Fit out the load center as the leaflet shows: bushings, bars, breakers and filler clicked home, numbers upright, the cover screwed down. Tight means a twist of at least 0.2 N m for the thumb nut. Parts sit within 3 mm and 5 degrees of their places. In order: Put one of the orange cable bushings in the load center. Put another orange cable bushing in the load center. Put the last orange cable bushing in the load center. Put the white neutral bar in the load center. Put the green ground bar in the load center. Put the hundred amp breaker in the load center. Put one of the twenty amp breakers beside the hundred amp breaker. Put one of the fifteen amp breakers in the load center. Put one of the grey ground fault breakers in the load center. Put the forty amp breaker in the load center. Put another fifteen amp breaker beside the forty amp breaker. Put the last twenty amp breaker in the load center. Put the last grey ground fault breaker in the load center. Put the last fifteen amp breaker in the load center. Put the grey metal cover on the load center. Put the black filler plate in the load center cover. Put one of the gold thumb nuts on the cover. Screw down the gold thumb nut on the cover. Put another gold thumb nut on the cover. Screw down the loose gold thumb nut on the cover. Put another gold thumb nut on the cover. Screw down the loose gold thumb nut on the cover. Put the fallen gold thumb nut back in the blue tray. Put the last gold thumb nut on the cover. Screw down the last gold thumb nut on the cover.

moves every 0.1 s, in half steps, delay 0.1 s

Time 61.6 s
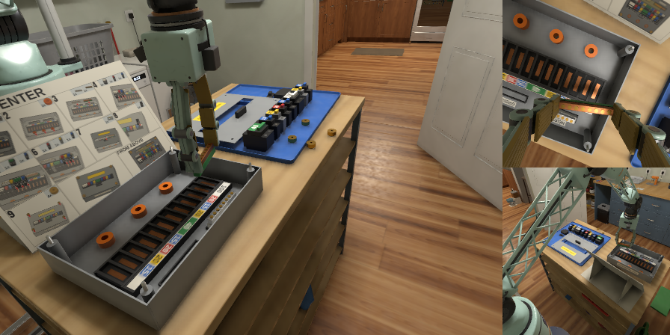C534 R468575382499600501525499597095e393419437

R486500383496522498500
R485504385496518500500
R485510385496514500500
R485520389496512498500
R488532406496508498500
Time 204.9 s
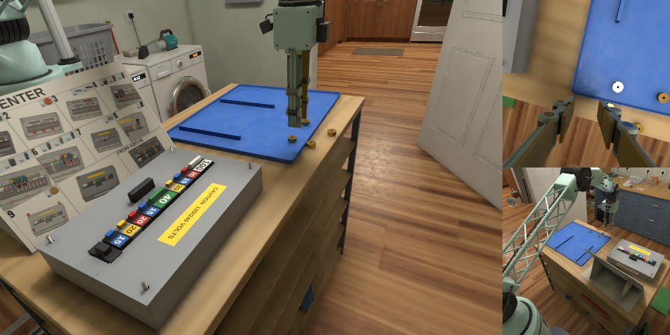C534 R526575423498600500541501591043e425445463

R542566542500512496500
R525566523
R511558510502502496500
R504542502
R500528500
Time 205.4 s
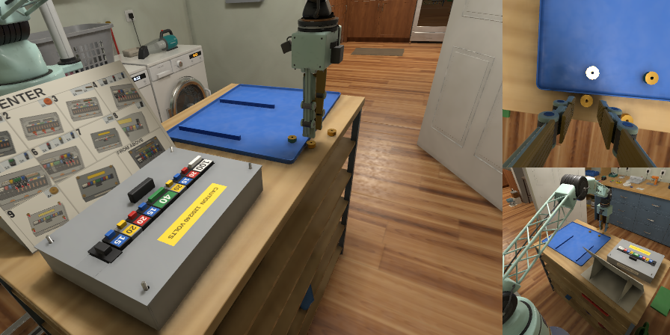C534 R535590433499600500551501586043e433460468

R500512500
hold
hold
hold
R501508498
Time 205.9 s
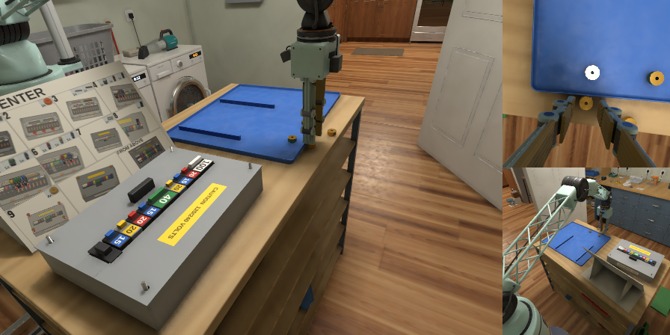C534 R535594433500600500551500586043e434461467

R501516498498500499500
R501524498
R500524500
R500520500
R500514500
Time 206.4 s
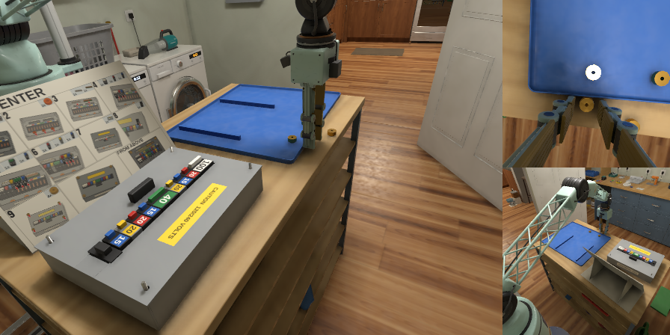C534 R536598433500600500551500586043e434463467

R500506500
hold
R500500500500500500460
R500498500500500500460
R500500500500500500460
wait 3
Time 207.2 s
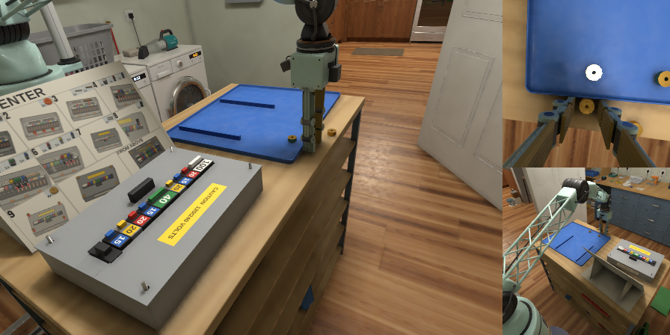C534 R536600433500600500551500586043e435464467

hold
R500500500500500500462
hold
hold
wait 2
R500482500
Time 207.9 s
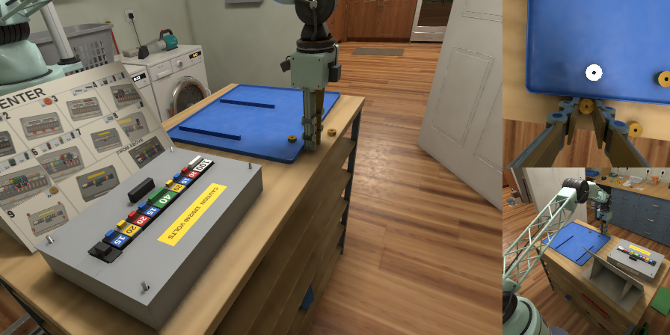C534 R535600433500600500551500586025e435464467

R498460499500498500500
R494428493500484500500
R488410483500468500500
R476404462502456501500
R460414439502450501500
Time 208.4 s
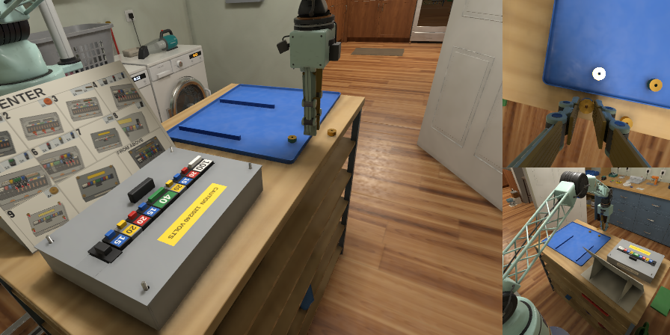C534 R534585430501600499537501593026e431455467

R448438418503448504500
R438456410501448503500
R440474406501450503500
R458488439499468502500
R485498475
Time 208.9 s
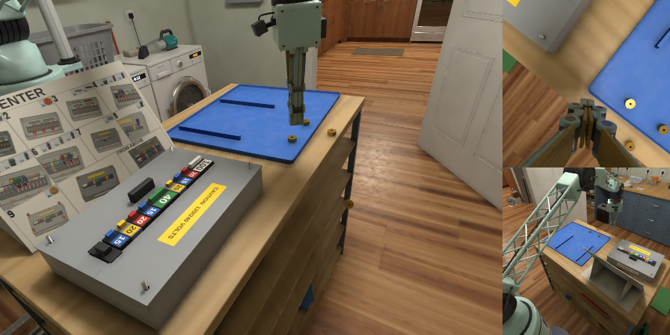C534 R520571409501600500493500600000e421442456

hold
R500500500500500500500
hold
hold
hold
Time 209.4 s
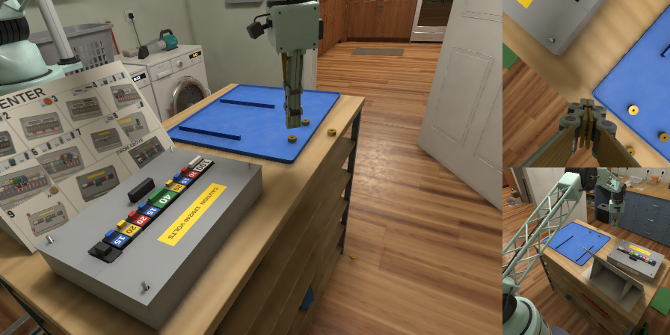C534 R519572408502600501491499600000e419441454

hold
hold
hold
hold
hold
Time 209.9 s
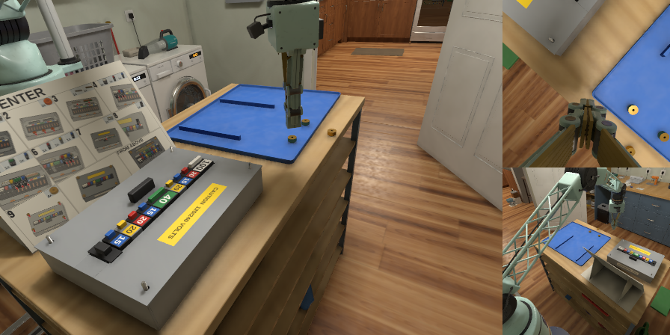C534 R519572408502600501491500600000e419441454

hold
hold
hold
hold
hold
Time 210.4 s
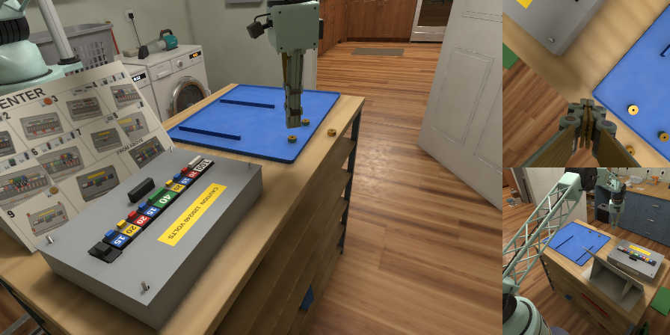C534 R519572408502600501491500600000e419441454

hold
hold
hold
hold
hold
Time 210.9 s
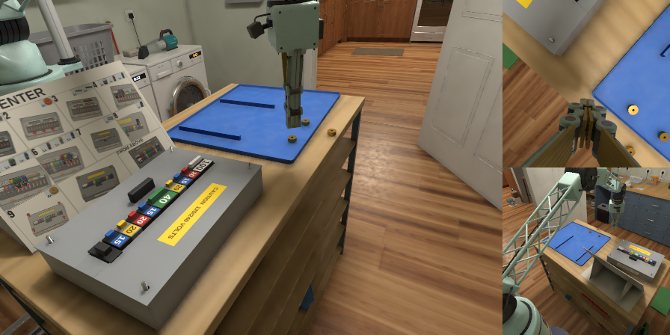C534 R519572408502600501491500600000e419441454

hold
R508502511
R521506525500498500540
R538514546500492500540
R551520561499484502540
R560524574499478502540
